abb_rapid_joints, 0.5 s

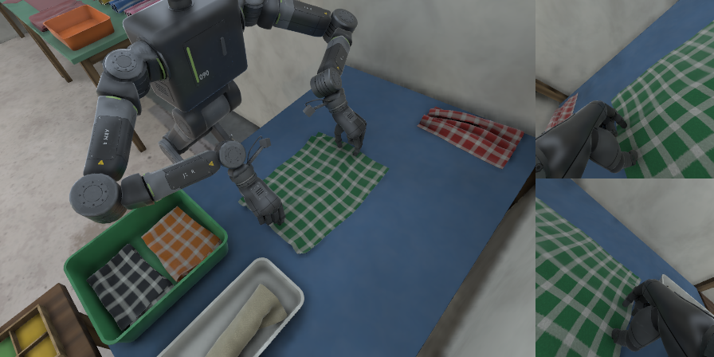R joints 65 52 -85 124 28 -78 82, 439 -183 19, 2 0 -100, 100 -8 2, 26, tips 15 18 125, 15 75 126, 6 43 74, -10 40 66, -21 39 60. L joints 59 47 -76 117 29 -74 69, 468 157 18, 2 0 -100, -100 5 -2, 27, tips 15 -18 125, 15 -76 126, 6 -44 75, -10 -40 66, -22 -39 59. Torso joints 271. Base. Camera 778 -454 740, -48 39 -79, 74 66 -12
T_ROB_R: MoveAbsJ [64.7,52.0,-85.1,123.6,27.7,-78.0,82.5], vmax, fine, tool0;
T_ROB_R: g_MoveTo 26.0;
T_ROB_R: Set_thumb [14.9,18.2,124.7];
T_ROB_R: Set_index [15.3,75.4,125.7];
T_ROB_R: Set_middle [6.2,43.0,73.8];
T_ROB_R: Set_ring [-9.8,40.3,65.8];
T_ROB_R: Set_little [-21.4,38.7,59.9];
T_ROB_L: MoveAbsJ [59.4,47.1,-76.2,117.0,29.4,-74.1,69.3], vmax, fine, tool0;
T_ROB_L: g_MoveTo 26.8;
T_ROB_L: Set_thumb [15.0,-18.0,124.7];
T_ROB_L: Set_index [15.4,-75.7,125.9];
T_ROB_L: Set_middle [6.2,-43.7,74.5];
T_ROB_L: Set_ring [-9.6,-40.4,66.4];
T_ROB_L: Set_little [-21.7,-39.0,59.4];
Set_torso [271.2];
Set_base [0.0,0.0,0.0];

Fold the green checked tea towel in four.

T_ROB_R: MoveAbsJ [64.0,51.7,-85.3,123.0,26.9,-77.5,82.7], vmax, fine, tool0;
T_ROB_R: g_MoveTo 25.7;
T_ROB_R: Set_thumb [15.0,18.3,124.7];
T_ROB_R: Set_index [15.3,75.2,125.7];
T_ROB_R: Set_middle [6.1,43.1,74.0];
T_ROB_R: Set_ring [-9.9,40.5,65.8];
T_ROB_R: Set_little [-21.2,38.7,60.0];
T_ROB_L: MoveAbsJ [58.9,46.9,-76.4,116.6,28.8,-73.6,69.5], vmax, fine, tool0;
T_ROB_L: g_MoveTo 26.7;
T_ROB_L: Set_thumb [15.7,-18.2,123.6];
T_ROB_L: Set_index [15.4,-75.6,125.9];
T_ROB_L: Set_middle [6.2,-43.9,74.6];
T_ROB_L: Set_little [-21.6,-38.9,59.4];
Set_base [0.0,-0.1,0.0];
